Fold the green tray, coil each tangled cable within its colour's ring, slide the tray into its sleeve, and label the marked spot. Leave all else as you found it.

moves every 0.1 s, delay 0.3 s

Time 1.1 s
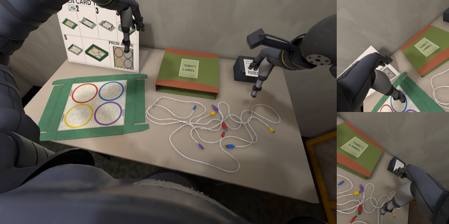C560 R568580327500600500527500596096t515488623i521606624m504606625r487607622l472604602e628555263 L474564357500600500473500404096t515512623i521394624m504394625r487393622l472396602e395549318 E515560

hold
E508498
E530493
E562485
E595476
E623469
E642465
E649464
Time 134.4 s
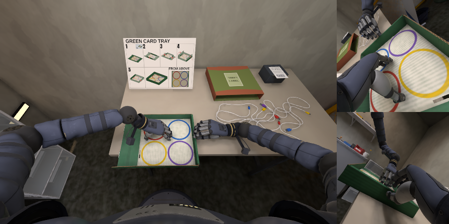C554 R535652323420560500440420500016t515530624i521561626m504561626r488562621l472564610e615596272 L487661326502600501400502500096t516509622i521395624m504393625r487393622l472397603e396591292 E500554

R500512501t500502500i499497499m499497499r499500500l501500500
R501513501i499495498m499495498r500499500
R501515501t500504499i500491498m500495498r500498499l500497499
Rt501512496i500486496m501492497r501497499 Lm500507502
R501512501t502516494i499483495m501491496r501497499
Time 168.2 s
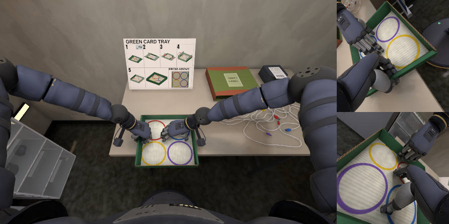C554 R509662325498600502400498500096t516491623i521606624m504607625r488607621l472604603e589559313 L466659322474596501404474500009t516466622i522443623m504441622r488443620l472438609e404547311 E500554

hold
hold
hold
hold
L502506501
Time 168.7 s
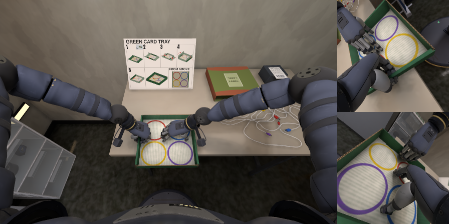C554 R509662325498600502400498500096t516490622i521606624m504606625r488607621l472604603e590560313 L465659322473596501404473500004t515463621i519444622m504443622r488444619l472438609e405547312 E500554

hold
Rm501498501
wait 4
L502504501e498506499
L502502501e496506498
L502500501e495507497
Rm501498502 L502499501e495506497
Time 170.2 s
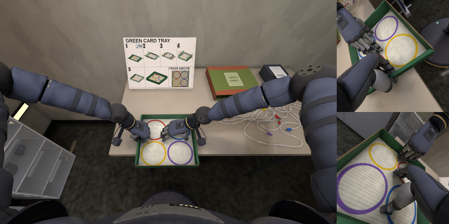C554 R509661325498600502400498500096t517490622i521606624m504606625r488607621l472604603e590558313 L465657321472596500404472500004t515462621i519444623m504443622r488444620l472438609e402548309 E500554

Rt500502501
hold
Rt500502501
Rm500499502
hold
Rt499501500
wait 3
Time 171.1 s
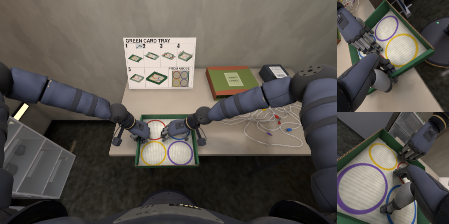C554 R509661325497600502400497500096t516491623i521606624m504606626r488607621l472604603e590558313 L465658321473596501404473500004t516462621i521444623m504443622r488444620l472438609e402548309 E500554

hold
Rm500500502
hold
Rm500500501
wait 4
Lt507459473i499523488
hold
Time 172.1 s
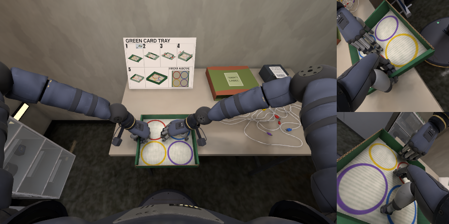C554 R509661325498600501400498500096t516491623i521606624m504606625r488607621l472604603e590558313 L465658321473596501404473500004t516462621i520444623m504443622r488444620l472438609e402548310 E500554

Rm501501501
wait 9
L502502500
Re492501503 L502505500e498508499
Rt499501500 L502507500e495512497
L501509500e497512498
Lt507458471i500521489r500502499e499510499
L501509500
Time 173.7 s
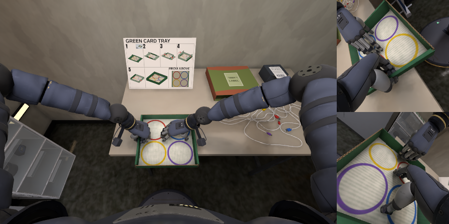C554 R509661325498600502400498500096t516491623i521606624m504607625r488607621l472604603e589558313 L465658322473596501404473500004t516463621i520444623m504443622r488444620l472438609e401549309 E500554

Rm501500502
hold
hold
hold
hold
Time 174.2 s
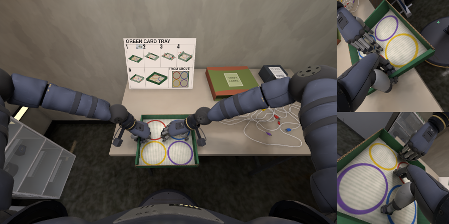C554 R509661325498600502400498500096t515491622i521606624m504607625r488607621l472604603e589559314 L466659322473596501404473500004t516463621i520445622m504444621r488445619l472438609e400552309 E500554

hold
Rm502500501
Rt500501500
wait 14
Rt500501500
hold
hold
hold
hold
L500505500499500497500t503473488i500511495m500503499
Rm502499502 L499501500499500493500t500497499i500501500m500501500r500501500e486508490
Lt500501500i500499500m500499500r500499500l500498500
Lt500502500i500498500m500497500r500497500l500497500
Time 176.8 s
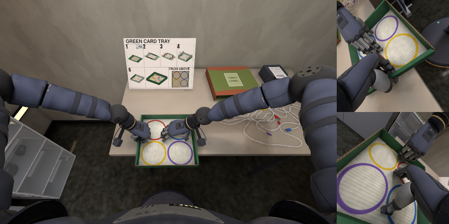C554 R509661325498600502400498501096t516491622i521606624m504607625r488607621l472604603e589559313 L465658322474597501403474500004t516463621i519445622m504444622r488444619l472438609e399552308 E500554

Lt501502499i500497500m500496500r500496500l500496500
Rm501499501 L499501501t500507500i500492501m500492501r500491501l500492500
Lt500509501i501491502m500493502r500490501l500493500
Rm500498501 Lt500507502i501493502m500494503r500492501
Lt500503502i501496501m500496502
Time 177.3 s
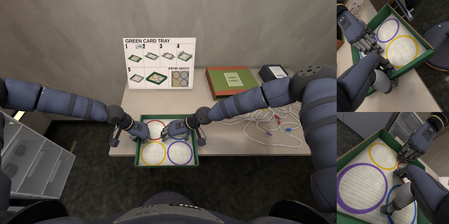C554 R509661325498600501400498501096t516491622i521606624m505607625r488607621l472604603e589558313 L465658321479598500402479500014t515469622i519440623m504439622r488439620l472433609e396554306 E500554

Li501497500m500497501r500498501
Li501498501
hold
L500496501500500498500e492502494
L499485501500500494500e483504486
Rm501497502 L498477501500500490500e473504477
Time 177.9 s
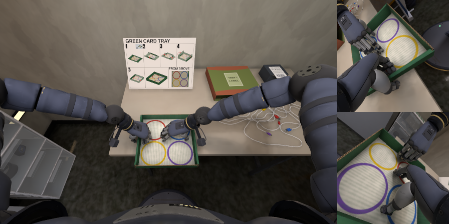C554 R509661325498600501400498500096t516491622i521606624m504607625r488607621l472604603e589558313 L465658321479598500402479500029t515476624i521431625m504431625r488431622l472429609e396554305 E500554

L496476501499500486500
Rm500497502 L496482502499500481500
L495492503500500476500e470535458
L492500503500500473500e475546454
L490504503500500469500e484546457
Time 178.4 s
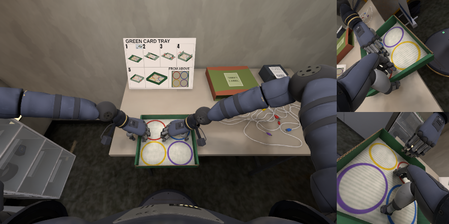C554 R509661325498600501400498500096t516491622i521606624m504607625r488607621l472604603e589558313 L465649321496600500400496500029t515476624i521431626m504431625r488431622l472429609e382558293 E500554

L491505504500500466500e494544465
L492506505500500465500
Rm501497502 L493507505500500464500
L495506504500499469500
L497505503500499476500
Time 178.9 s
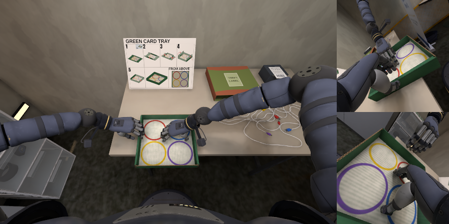C554 R509661325498600502400498500096t516491622i521606624m504607625r488607621l472604603e589559313 L464648322542591500409542500029t515476624i521431626m504431625r488431622l472429609e375576276 E500554

L499504502500500486500
hold
hold
hold
hold
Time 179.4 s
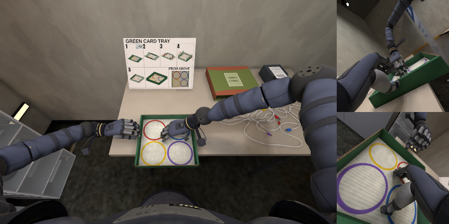C554 R509661325498600501400498500096t516491622i521606624m504607625r488607621l472604603e589558313 L462649323580560500440580500029t515476624i521431626m504431625r488431622l472429609e381593272 E500554

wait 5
L499504501t500499500i500503499m500501500r500502500l500502500
L499508501t500490500i500507499m500509500r500505500l500505500
Rm500497503 L500511501t500493500i500506500l500505500
L500513502m500504500r500505500l500505500
Rt499501500 L499514502t500497500i500504500m500503500r500505500l500505500
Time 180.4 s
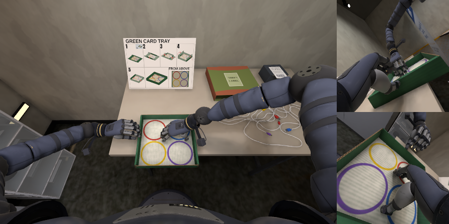C554 R509661325498600501400498500096t516491622i521606624m504607625r488607621l472604603e589558313 L462649323580561500439580500029t515475624i521432626m504431625r488431622l472429609e382593272 E500554

L500513501t501488496i499506498m500503499
L499511501500500500500t502480493i499510496m500506498r500505500l500505500
Rm501497501 L499513501r500504499
L499514501i499513496m500509497r500505498l501504500
L500516501t501492497i500511497m500508498r500504498
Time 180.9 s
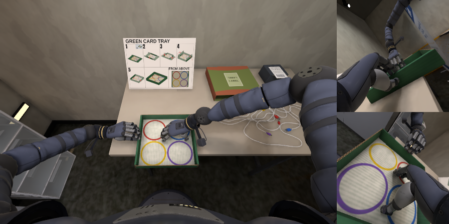C554 R509661325497600502400497500096t516491622i521606624m504607626r488607621l472604603e589559313 L462654324580560500440580500012t515465624i521438626m504438625r488439622l472437609e385596273 E500554

Rt500501501 Lt500498500i500509498m500507498r500503499
Lt500505502i500507499m500506499r500502499
Rm502497501
hold
Lt500501500m501508497r501503499
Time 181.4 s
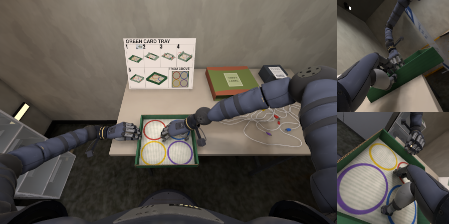C554 R509661325497600502400497501096t515491622i521606624m503606625r488607621l472604603e589559314 L462656324581559501441581502006t516455620i521434626m504434626r487436622l473442609e386598274 E500554

Rt500501500 Lt500499500i499510497r501502499
Rm502497502 Lt500498499m501509497
Lt500497499i499511497r500501500
R503510499 L499509500t500496499r500501500
R503507499t500501500m502496502 L499503500t500495499i500512497r500501500
R502503499 L500497501t501494498i500513496m500510496
R502496499 L500492501t501492497
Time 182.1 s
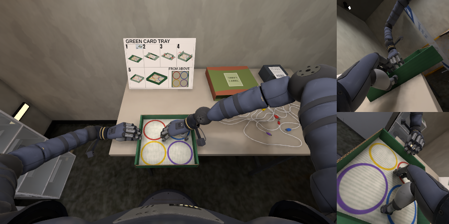C554 R509661325498600502400498501096t515491622i521606624m504607625r488607621l472604603e588558314 L462656324581559501441581501011t516459622i521433626m504433627r488434621l473442609e386598274 E500554

R501486498t500497501 L499486500t501490496
R500472499t500496501 L500479499500500502500t501486495m500507498r500501500
R500465500m499502499 L502476499500500503500t500497499i500503499l500496500
R501469500t500499500e505475497 L501478500500500503500t500498500i500503500m500502500
R501479500m498503499e505485497 L501484500500500503500t499512504i500496502m500498501r500503501
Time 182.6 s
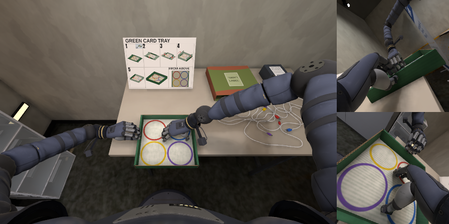C554 R510658323500600500400500500096t515491623i521606624m506604627r488607621l472604603e588554313 L462653323580561500439580500000t516456621i521443624m504441624r488435621l473442609e383595271 E500554

R500490500e504492498 L501492500i500497502m500497501r500505501
Re500498500 Li500498501
hold
hold
hold
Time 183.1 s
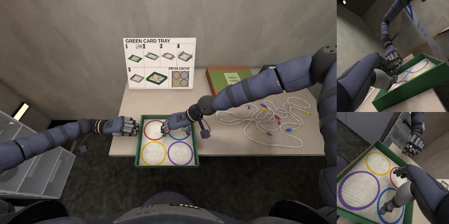C554 R510645324501600500400501500096t515488623i521606624m504606626r488607621l472604603e590543312 L463643323576565500435576500007t515463623i521440625m504442625r488439622l473438609e378588270 E500554

R500500500 L501500500
R500500501
L501500500
hold
hold
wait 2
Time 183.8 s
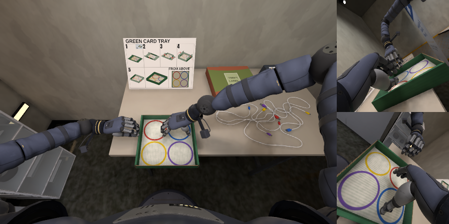C554 R510646324501600500400501500096t515488623i521606624m504606626r488607621l472604603e590543312 L463644323576564500436576500009t515465624i521441625m504441625r488440622l473438609e378588270 E500554

hold
L500500498
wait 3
R499500500
R497498500500501502500
R492495500500502505500
R486490500500502508500e505508498
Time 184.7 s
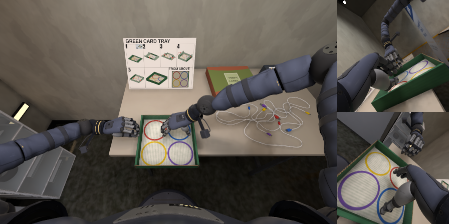C554 R510646324501600500400501500096t515488623i521606624m504606626r488607621l472604603e590543312 L463644322576564500436576500009t515465624i521441625m504441625r488440622l473438609e378588270 E500554

R481485502500504511500e507510497
R477480505500506515500e511512495 Le500500500
R476476508501508517500e514516494
R478471513502510518500e516517492
R481466519503513519500
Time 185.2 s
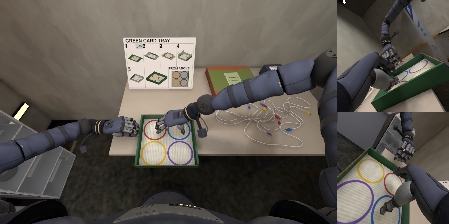C554 R501639325484599501401484506096t515488623i521606624m504606626r488607621l472604603e593547311 L463643322576564500436576500009t515465624i521441625m504441625r488440622l473438609e378588270 E500554

R487463526504516519500
R495462531504518518500e523522484 L500499500
R506464536504521515500e524526481
R518467539504523512500e524523479
R528471539503524509500e523520478
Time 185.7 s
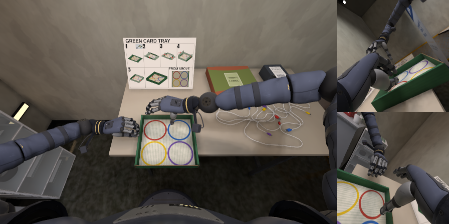C554 R491622335457589512414455525096t515488623i521606624m504606626r488607621l472604603e600553307 L463643322576564500436576500009t515465624i521441625m504441625r488440622l473438609e378588270 E500554

R537477537501524505500e523519476
R545484533499524501500e521516476
R552489527497522498500e521513474
R555495519495520496500e522511472
R555499510493517494500e519509473
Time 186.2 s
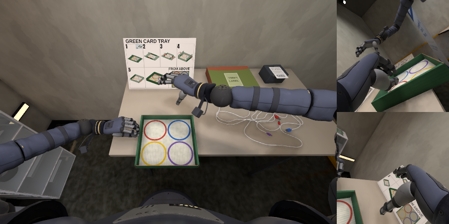C554 R508606358455581538442441557096t515488623i521606624m504606626r488607621l472604603e615565293 L463644322576564500436576500009t515465624i521441625m504441625r488440622l473438609e378588270 E500554

R553502503491513492500e518507473
R549503496490510491500e517503474
R544504490490507491500e514502476
R539503486490504492500e513500477
R533502484490501493500e511498480
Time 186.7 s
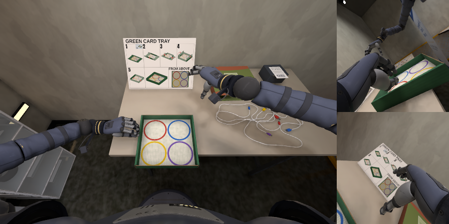C554 R535606363474589538455455577096t515488623i521606624m504606626r488607621l472604603e623569282 L463644322576564500436576500009t515465624i521441625m504441625r488440622l473438609e378588270 E500554

R527501484491500494500e509497483
R522500484492499495500e507496486
R517499486493498496500e506497488
R512499489495498497500e504499491
R508500492497499498500
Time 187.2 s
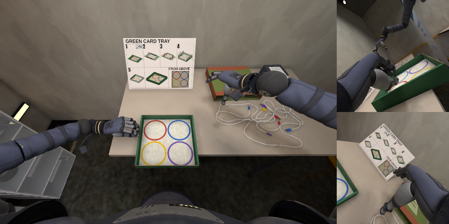C554 R553607354488597522455475585096t515488623i521606624m504606626r488607621l472604603e630569270 L463644322576564500436576500009t515465624i521441625m504441625r488440622l473438609e378588270 E500554

R504500496498499499500
R501500498
hold
R500500500
hold
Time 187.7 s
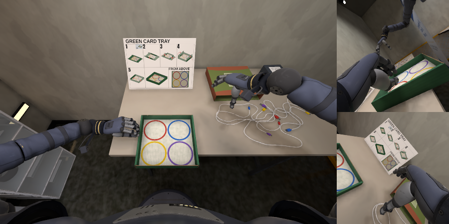C554 R558607350491598515451483586096t515488623i521606624m504606626r488607621l472604603e632567265 L463644322576564500436576500009t515465624i521441625m504441625r488440622l473438609e378588270 E500554

L502500501500499500500
L509501506500496501500
L520502513500492502500
L534502523500486504500
L545502531499480507500
L551501533497475509500
L550500532495472510500
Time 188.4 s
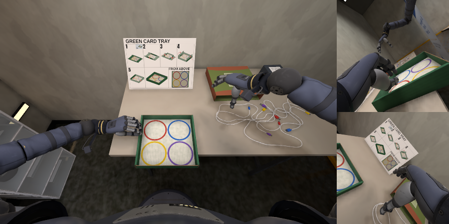C554 R558607349491598515451483586096t515488623i521606624m504606626r488607621l472604603e632567265 L469644327575566507434575495009t515465624i521441625m504441625r488440622l473438609e380591271 E500554

L545498525493470512500
L538496517491470513500
L528495505489471514500
L520497495487473515500
L515507493489480513500
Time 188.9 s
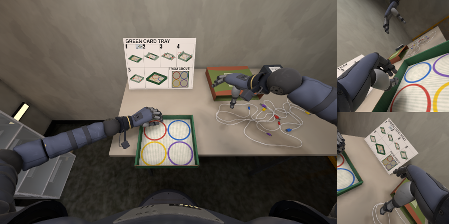C554 R558607349491598515451483586096t515488623i521606624m504606626r488607621l472604603e632567265 L493645343552580530433560456009t515465624i521441625m504441625r488440622l473438609e390597278 E500554

L513520498492487510500
L509527506495493506500
L505525514498497503500
L501516522
L500506528
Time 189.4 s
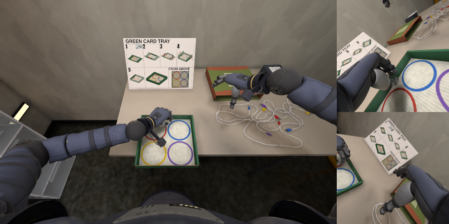C554 R558607350491598515451483586096t515488623i521606624m504606626r488607621l472604603e632567265 L501649342523593529444537425009t515465624i521441625m504441625r488440622l473438609e400602285 E500554

L499500532
L500500532
L500500532
L500500532
L499499532e512489517
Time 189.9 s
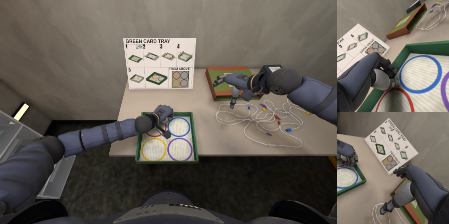C554 R558607350491598515451483586096t515488623i521606624m504606626r488607621l472604603e632567265 L502656356520594527445534423009t515465624i521441625m504441625r488441622l473438609e408602291 E500554

L499498530e512488517
L500487518e504487513
L502474503r499499500e495486508
L506462488e490486505
L509456478500499500500e489486504
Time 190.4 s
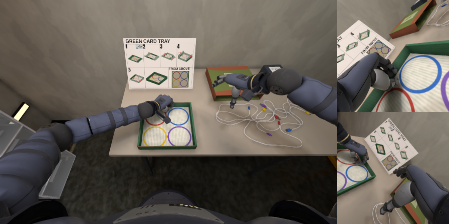C554 R558607349491598515451483586096t515488623i521606624m504606626r488607621l472604603e632567265 L502655372520594527445534423009t515465624i521441625m504441625r488441622l473438609e413596299 E500554

L503454474499499501500
L492456475498499501500r501500500
L476462479497498502500
L463468483495498503500
L455472486495498503500
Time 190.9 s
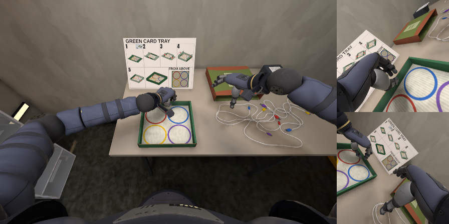C554 R558607350491598515451483586096t515488623i521606624m504606626r488607621l472604603e632567265 L504634364519594527446533423009t515465624i521441625m504441625r487440622l473438609e406588301 E500554

L453474487494497503500e463469484
L454475486494497504500e466469482
L455475487495497504500e468471479
L462479489496498503500e474477480
L471484492496498502500e480483483
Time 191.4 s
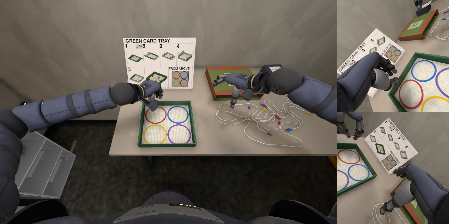C554 R558607350491598515451483586096t515488623i521606624m504606626r488607621l472604603e632567265 L484618355513597520449524418009t515465624i521441625m504441625r488440622l473438609e388573293 E500554

L484491496e490489491
L494496499e496496496
hold
hold
hold
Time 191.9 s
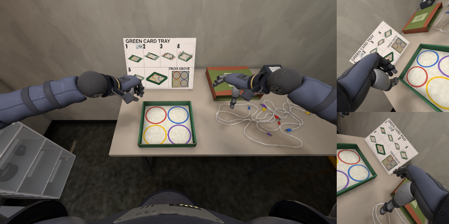C554 R558607350491598515451483586096t515488623i521606624m504606626r488607621l472604603e632567265 L469609350509598515450518415009t515465624i521441625m504441625r488440622l473438609e379566287 E500554

B500500503
B500500509
B500500517
B500500524
B500500531
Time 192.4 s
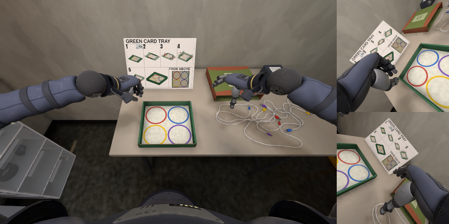C554 R558607350491598515451483586096t515488623i521606624m504606626r488607621l472604603e632567265 L468609350509598515450517415009t515465624i521441625m504441625r488440622l473438609e379566287 E500554

R499499500 B500500537
L499500499 B500500543
R499500500 B500500549
R499500500 L499500500 B500500555
L499500500 B500500560
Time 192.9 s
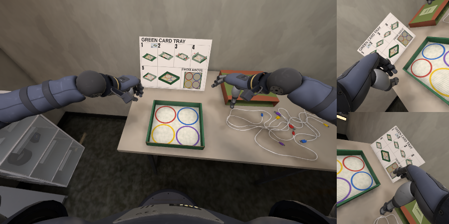C554 R558607350491598515451483586096t515488623i521606624m504606626r488607621l472604603e633567263 L468609350509599515450517415009t515465624i521441625m504441625r488440622l473438609e380566288 E500554

B500500565
R499500500 B500500570
B500500574
B500500577
B500500580
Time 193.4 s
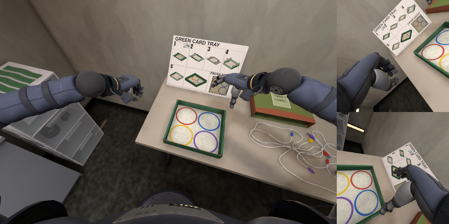C554 R558607350491598515451483586096t515488623i521606624m504606626r488607621l472604603e632567266 L468610350509599515450517415009t515465624i521441625m504441625r488440622l473438609e379566286 E500554

L499500499 B500500583
R499499500 B500500584
B500500585
B500500586
B500500587
